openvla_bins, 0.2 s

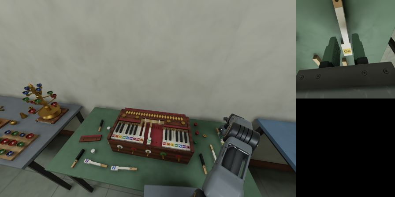R 578 293 836, 0 79 62, 99 6 -9, 26. Base. Camera 792, 0 -79 -62

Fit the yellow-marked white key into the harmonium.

129 132 141 128 128 128 67 128 128 128
